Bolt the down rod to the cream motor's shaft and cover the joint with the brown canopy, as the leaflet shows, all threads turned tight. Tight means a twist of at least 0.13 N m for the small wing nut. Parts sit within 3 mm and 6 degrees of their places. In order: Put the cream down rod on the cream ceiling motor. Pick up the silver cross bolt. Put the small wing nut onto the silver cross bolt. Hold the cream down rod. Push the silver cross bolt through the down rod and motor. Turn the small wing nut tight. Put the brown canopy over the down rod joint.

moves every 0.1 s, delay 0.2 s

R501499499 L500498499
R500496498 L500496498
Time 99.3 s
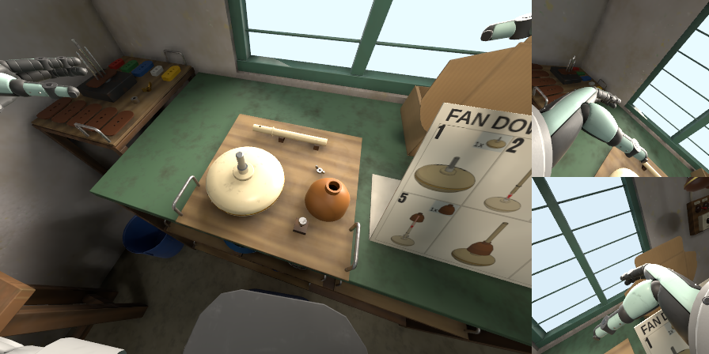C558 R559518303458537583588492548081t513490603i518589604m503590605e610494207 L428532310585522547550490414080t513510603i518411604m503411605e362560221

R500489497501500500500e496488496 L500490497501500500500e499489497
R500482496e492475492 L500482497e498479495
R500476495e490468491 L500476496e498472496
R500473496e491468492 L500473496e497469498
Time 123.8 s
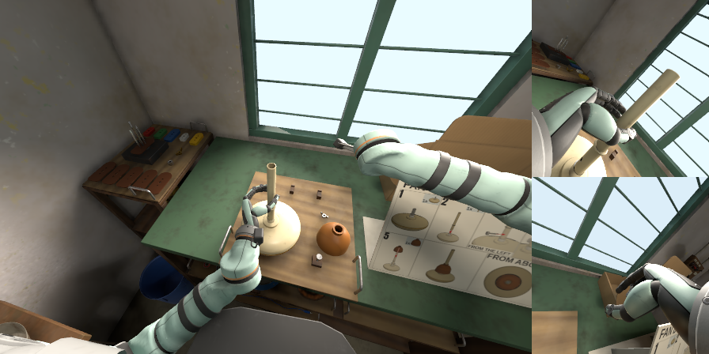C548 R569593346508594533575473560015t513520604i513558605m505536563e608561274 L498602325573503568568500427029t513481604i518440605m504440605e426626237

R490518495496500501500t500504499i500496499m500500499 L487500482501503504500e489497476
R489522494495500501500t500499501i500500501m500500501 L494503480502507509500e484496481
R488525494494500502500t500501500i500498500 L503506481503513515500e476494496
R488526494493500502500t500499501i500501501 L515508483505518521500e468492520
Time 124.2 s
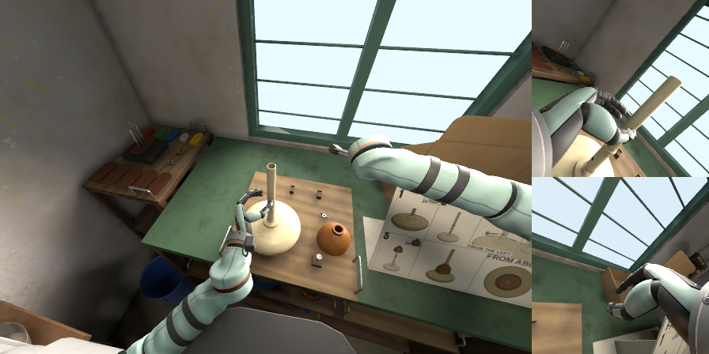C548 R566600345507596528576477561010t513524604i513556605m505537562e605565275 L493602319575506565565504424029t513481604i518440605m504440605e421625228

R488526495493500501500t500502500i500497500 L524510484505522525500e466490541
R488525495494500501500t501507499i501494499m500500498 L528511484505524528500e470487554
R488526494494500502500t500502500i500498500m500501500 L530511484506525529500i500499500e478483562
R488526493494500502500m500500501 L530512485506525529500i500500501e487479566
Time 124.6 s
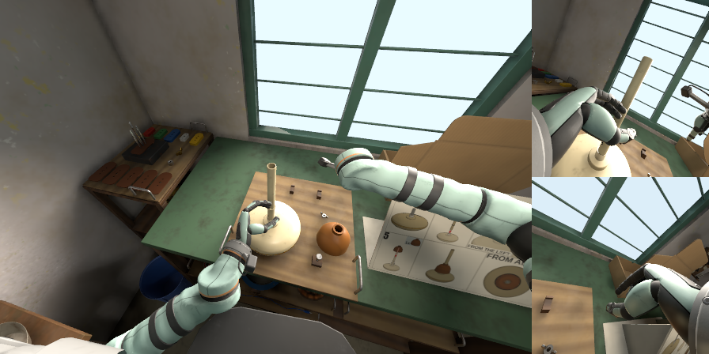C548 R561612342505598518576485563009t513524604i513555605m505536562e601570277 L502608311585529544537526411029t513482604i518440605m504440605e409620242

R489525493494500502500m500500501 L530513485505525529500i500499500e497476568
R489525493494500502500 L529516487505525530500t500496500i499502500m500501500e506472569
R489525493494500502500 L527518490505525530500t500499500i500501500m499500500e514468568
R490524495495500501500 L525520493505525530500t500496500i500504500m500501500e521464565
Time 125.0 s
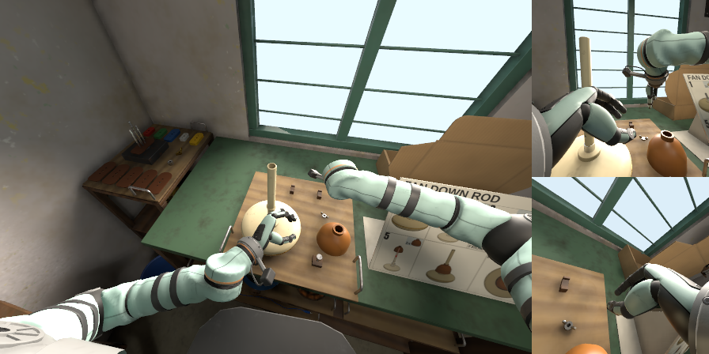C548 R556623340503599510577492564007t513526604i513553605m505537562e598575278 L513614304579558520494540408029t513482604i518439605m504440605e406614262

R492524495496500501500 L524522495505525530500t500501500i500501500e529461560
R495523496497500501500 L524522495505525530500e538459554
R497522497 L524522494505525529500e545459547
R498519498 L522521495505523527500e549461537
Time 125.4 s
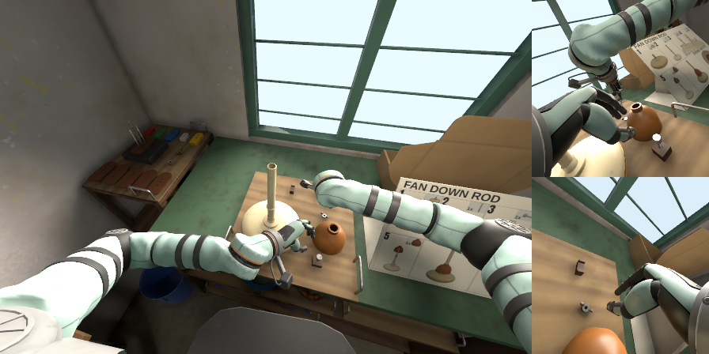C548 R552635337501600501577498564007t513525604i513553605m505537562e593580278 L524624300550587502446533423025t513479604i518442605m503440605e416600289

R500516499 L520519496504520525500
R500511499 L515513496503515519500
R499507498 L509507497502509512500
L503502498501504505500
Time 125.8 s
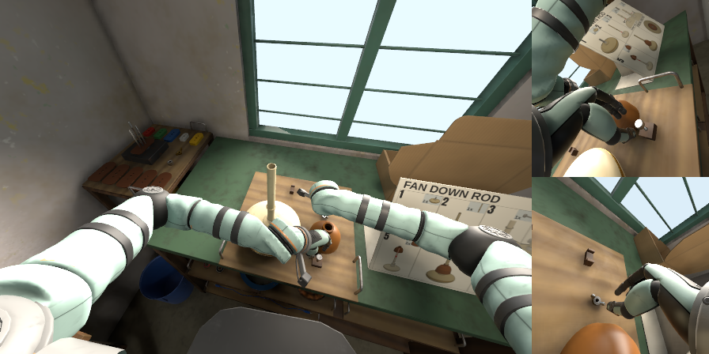C548 R551644337500600500577500564007t513525604i513553605m505537562e590584277 L532635298511599499414509449027t513481604i518441605m504441605e435585304

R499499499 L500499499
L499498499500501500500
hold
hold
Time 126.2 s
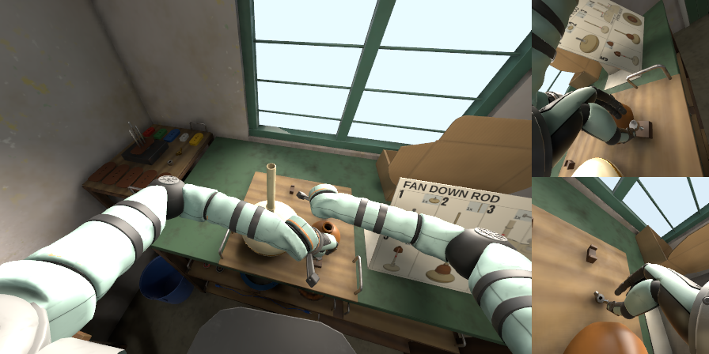C548 R550646337500600500577500564007t513525604i513553605m505537562e590585277 L534638298500600500410500457027t513481604i518441605m504441605e442581307

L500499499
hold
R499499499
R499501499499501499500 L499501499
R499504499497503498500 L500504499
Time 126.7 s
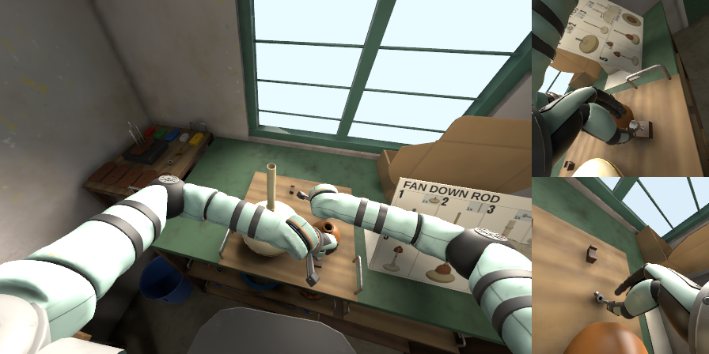C548 R551646337500600500577500564007t513525604i513553605m505537562e590585277 L534638298500600500410500457027t513481604i518441605m504441605e442581307

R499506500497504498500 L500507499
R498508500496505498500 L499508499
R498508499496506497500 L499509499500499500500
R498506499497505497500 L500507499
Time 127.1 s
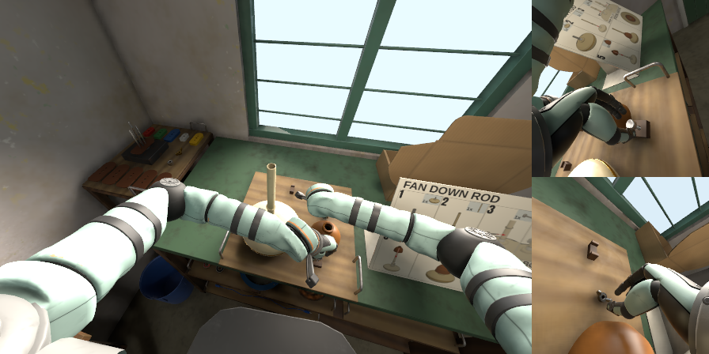C548 R551649337503600496580500560007t513525604i513553605m505537562e587586278 L535640298500600500410500457027t513481604i518441605m504441605e442583306

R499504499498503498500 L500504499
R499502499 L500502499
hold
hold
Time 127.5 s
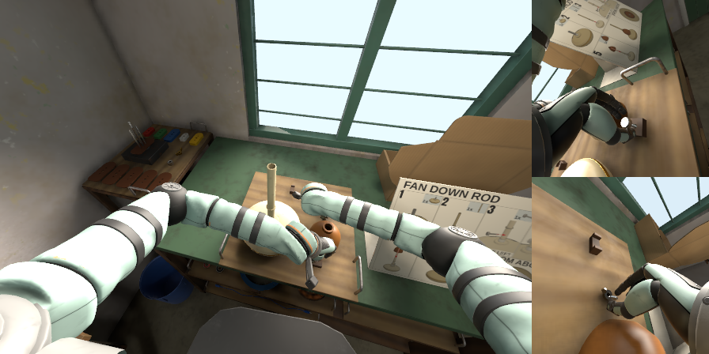C548 R550653337506599491584500555007t513525604i513553605m505537562e582588279 L535644298500600500410500457027t513481604i518441605m504441605e443585304

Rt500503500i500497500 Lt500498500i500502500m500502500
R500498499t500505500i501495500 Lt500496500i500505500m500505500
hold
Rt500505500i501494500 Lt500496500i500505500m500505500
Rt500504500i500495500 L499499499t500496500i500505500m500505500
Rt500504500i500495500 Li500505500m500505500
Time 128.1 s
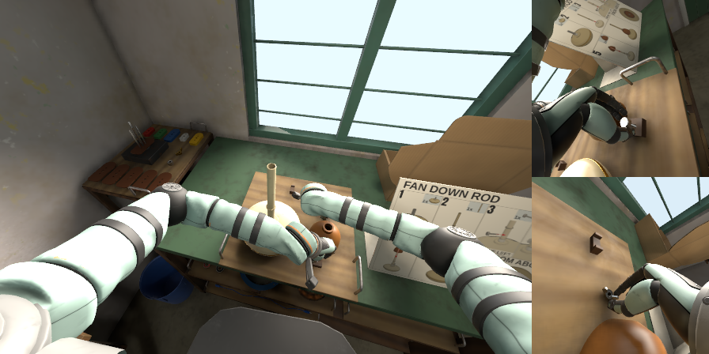C548 R550653337506599491583500555002t513529604i514550606m505536562e582588279 L535644298500600500410500457020t513478604i518445605m504444605e443585304

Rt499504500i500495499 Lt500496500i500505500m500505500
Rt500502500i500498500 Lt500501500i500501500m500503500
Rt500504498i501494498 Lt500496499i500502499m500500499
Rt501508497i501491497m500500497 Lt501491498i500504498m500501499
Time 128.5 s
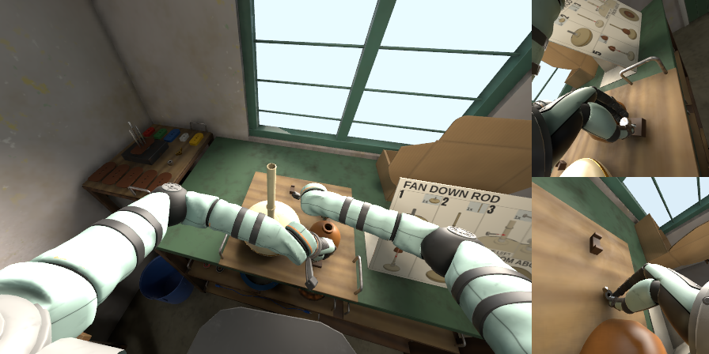C548 R550653337506599492583500555000t513532605i514546606m505536562e582588279 L535644298500600500410500457013t513475605i518450606m504449605e442585305

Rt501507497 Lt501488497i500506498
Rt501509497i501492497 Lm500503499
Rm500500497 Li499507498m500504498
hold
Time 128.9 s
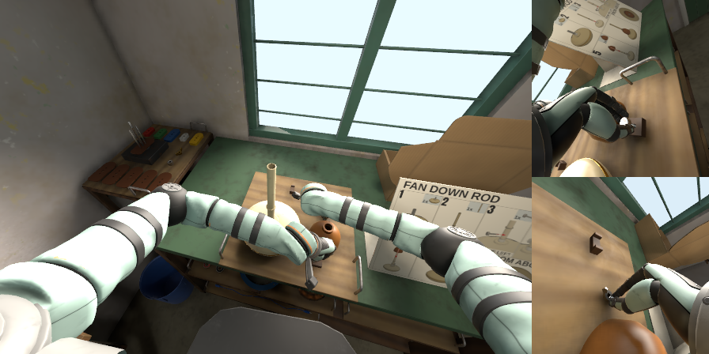C548 R550653337506599492583500555000t513533604i514544606m505537560e582588279 L535644298500600500410500457012t513474604i518450605m504449605e442585304

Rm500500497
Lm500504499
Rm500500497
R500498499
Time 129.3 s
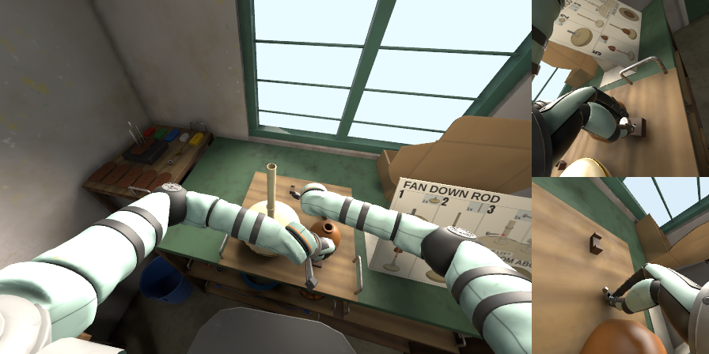C548 R550653337506599492583500555000t513533604i514544606m505537557e582588279 L535644298500600500410500457011t513474604i517450605m503449605e442585304

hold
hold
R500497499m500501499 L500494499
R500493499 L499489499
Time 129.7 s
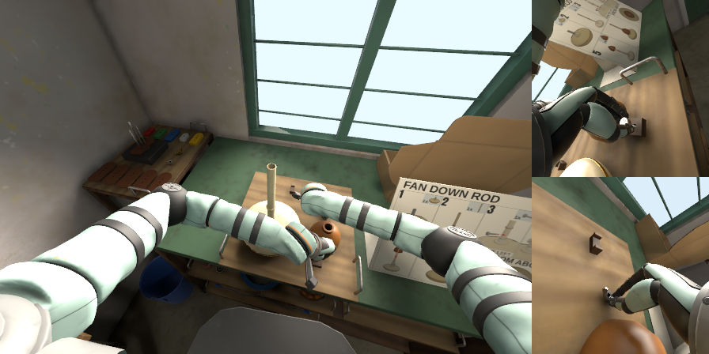C548 R550653337506599492583500555000t513533604i514544606m505537554e582588279 L535644298500600500410500457011t513474604i517450605m503450605e442585304

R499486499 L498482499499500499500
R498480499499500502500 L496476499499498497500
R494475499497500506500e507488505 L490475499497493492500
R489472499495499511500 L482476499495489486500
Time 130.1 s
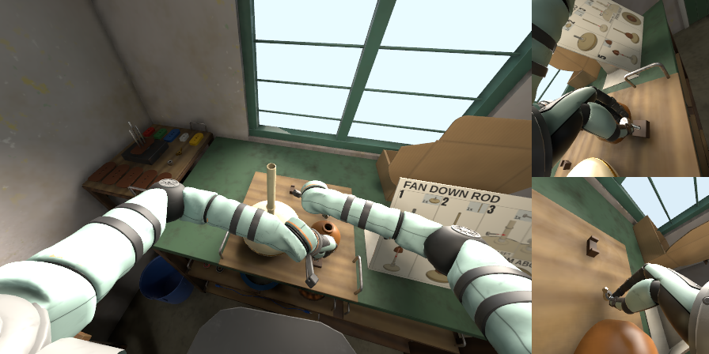C548 R550649337505599491583501555000t513533604i514544606m505538554e582587279 L534638298502600499410501456011t513474604i517450605m503450605e442583306

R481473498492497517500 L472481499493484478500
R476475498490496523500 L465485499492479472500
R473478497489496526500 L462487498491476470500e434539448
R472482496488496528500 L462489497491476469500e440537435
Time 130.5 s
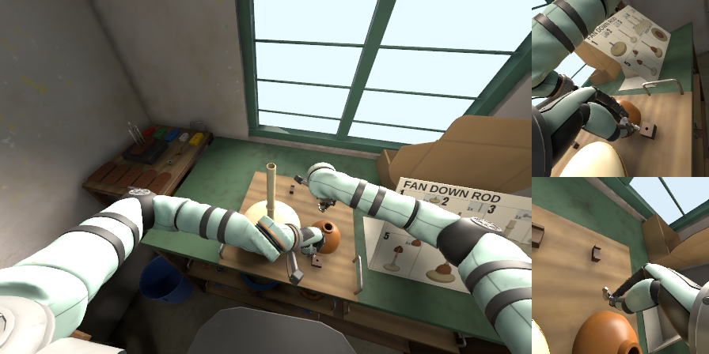C548 R543638336485597482579523556000t513533604i514544606m505538554e586582280 L526629297528596494423518438011t513474604i517450605m503450605e426587302

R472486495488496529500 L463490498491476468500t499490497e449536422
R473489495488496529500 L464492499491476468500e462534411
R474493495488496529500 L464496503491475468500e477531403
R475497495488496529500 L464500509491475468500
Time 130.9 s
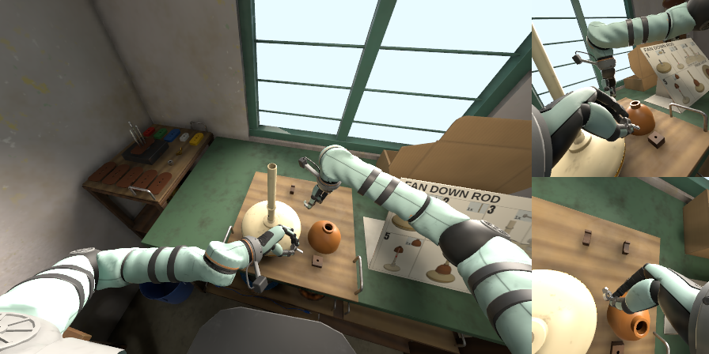C548 R530630334450579464558561553000t513533604i514544606m505538554e588582280 L511623298570572499464534413011t513474604i517450605m503450605e401603275

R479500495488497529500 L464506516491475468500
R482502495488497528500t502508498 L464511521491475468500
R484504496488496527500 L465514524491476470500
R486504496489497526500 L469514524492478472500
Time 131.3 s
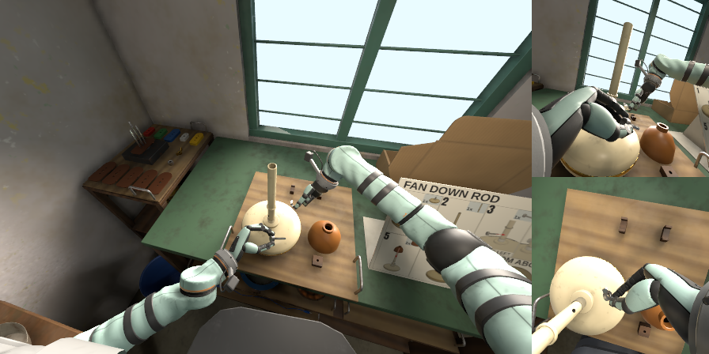C548 R519629332426543449523588541000t513533604i514544606m505538554e584588279 L496623304592534522513526404011t512474604i517451605m503449605e398615234

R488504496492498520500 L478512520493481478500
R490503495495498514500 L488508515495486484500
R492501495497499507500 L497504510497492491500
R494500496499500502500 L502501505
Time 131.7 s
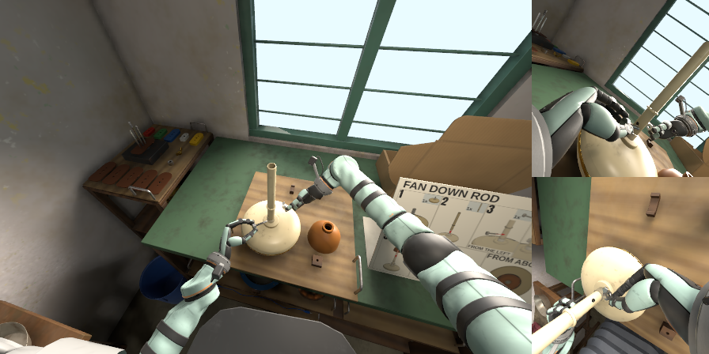C548 R512630330419506441487595527000t513533605i514544606m505538554e573593279 L483627316588501548548503412011t512474604i517451605m503449605e428621208

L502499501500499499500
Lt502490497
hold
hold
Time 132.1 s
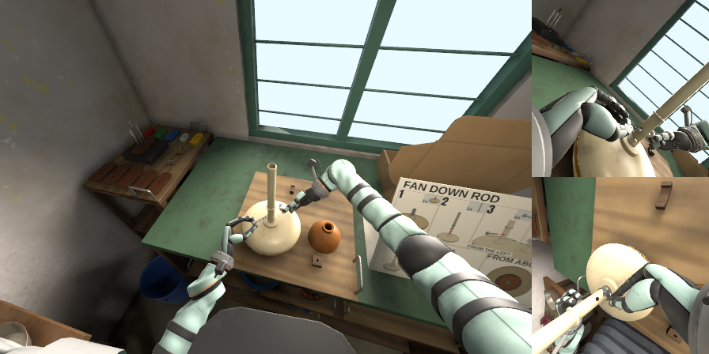C548 R511630329419503441485595526000t513533605i514544606m505538554e573594278 L484628317587499550550501413011t512474604i517451605m503449605e432622208

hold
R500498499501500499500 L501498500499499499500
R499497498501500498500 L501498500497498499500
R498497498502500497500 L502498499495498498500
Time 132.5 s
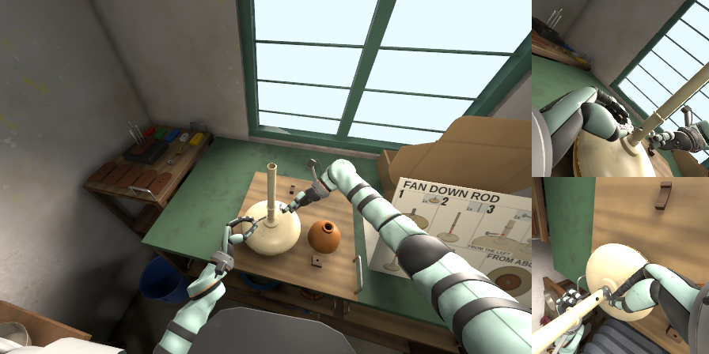C548 R511630329419504441485595527000t513533605i514544606m505538554e573594278 L484628317586499551551500414011t513474604i517451605m503449605e433622208

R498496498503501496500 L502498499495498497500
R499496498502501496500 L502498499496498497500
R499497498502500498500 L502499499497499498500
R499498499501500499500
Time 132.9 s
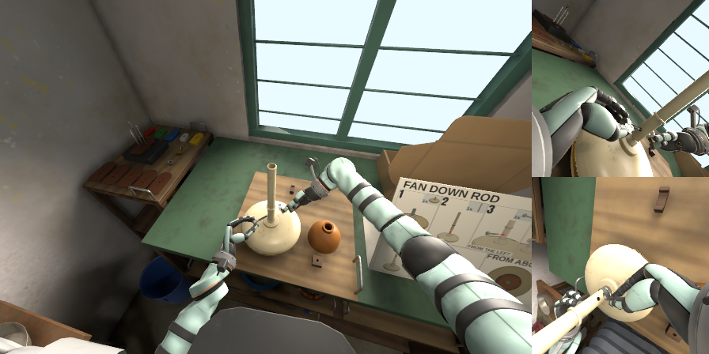C548 R510629329419510442491595530000t513533605i514544606m505538554e575594278 L485628317585500553553492416011t513474604i517451605m503449605e433622207

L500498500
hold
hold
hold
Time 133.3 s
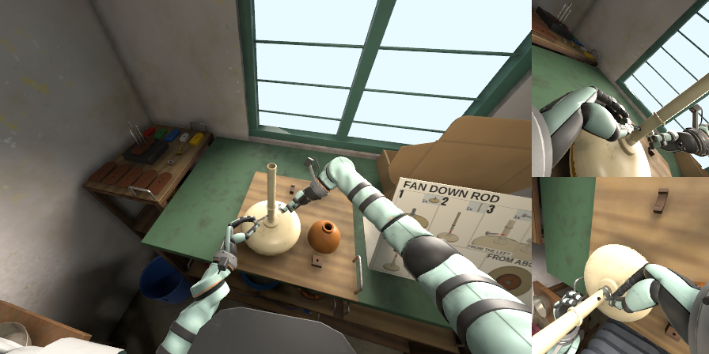C548 R510629329419512442492595530000t513533605i514544606m505538554e575594278 L485628318584500554553490416011t513474604i517451605m503449605e433622208

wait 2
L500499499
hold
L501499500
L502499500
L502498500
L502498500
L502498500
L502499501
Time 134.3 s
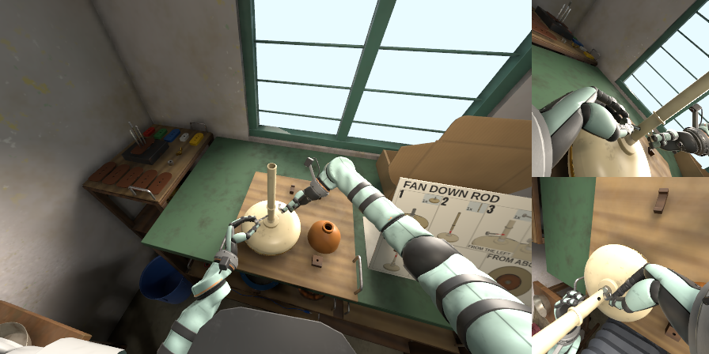C548 R510629329419512442492595530000t513533605i514544606m505538554e575594278 L486628318584500554553490416011t513474604i517451605m503449605e434622208

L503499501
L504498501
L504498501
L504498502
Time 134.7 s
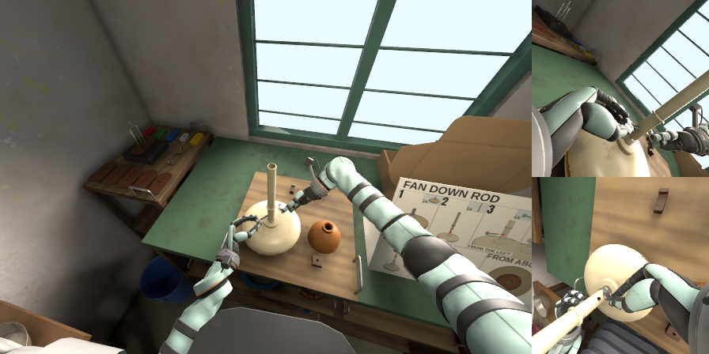C548 R510629329419512442492595530000t513533605i514544606m505538554e575594278 L487628319584500554553490416011t513474604i517451605m503449605e435622209

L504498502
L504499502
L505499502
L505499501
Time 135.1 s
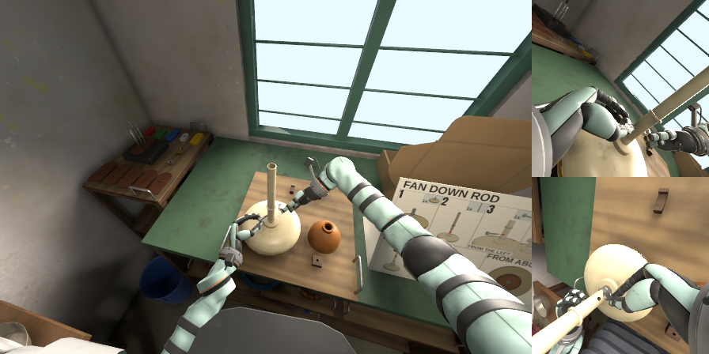C548 R510629329419512442492595530000t513533605i514544606m505538554e575594278 L489628320584500554553490416011t513474604i517451605m503449605e437623210

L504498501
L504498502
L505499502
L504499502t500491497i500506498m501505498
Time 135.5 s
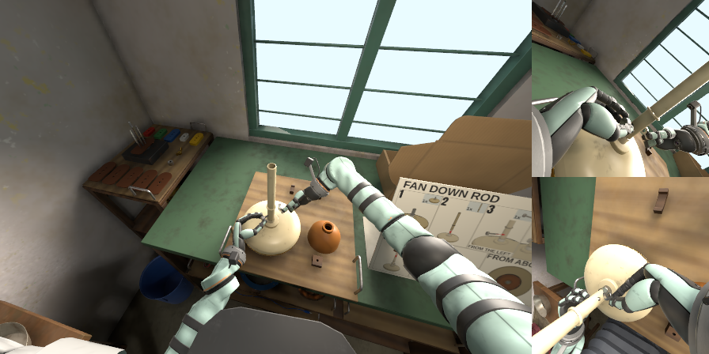C548 R510629329419512442492595530000t513533605i514544606m505538554e575594278 L491628321584500554553490416011t513474604i517451605m503449605e438623211

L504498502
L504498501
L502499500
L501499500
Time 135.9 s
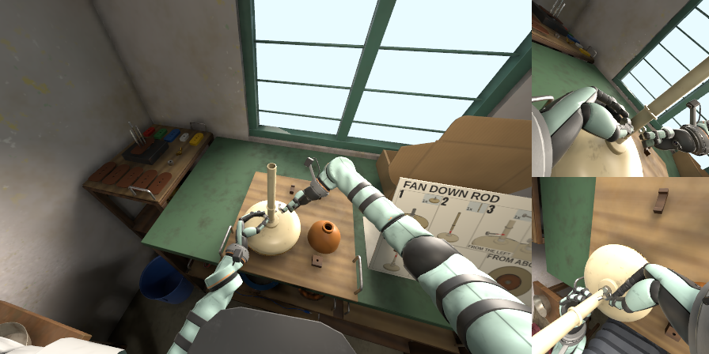C548 R510629329419512442492595530000t513533605i514544606m505538554e575594278 L493628322584500554553490416011t513474604i518451605m504450605e440623212

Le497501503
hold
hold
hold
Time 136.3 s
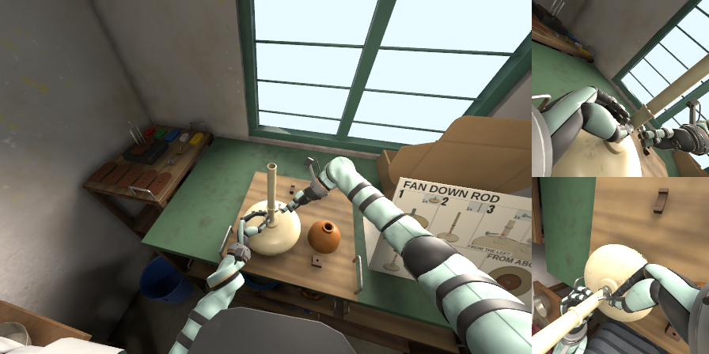C548 R510629329419512442492595530000t513533605i514544606m505538554e575594278 L494628323584500554553490416011t513474604i518451605m504450605e440624213

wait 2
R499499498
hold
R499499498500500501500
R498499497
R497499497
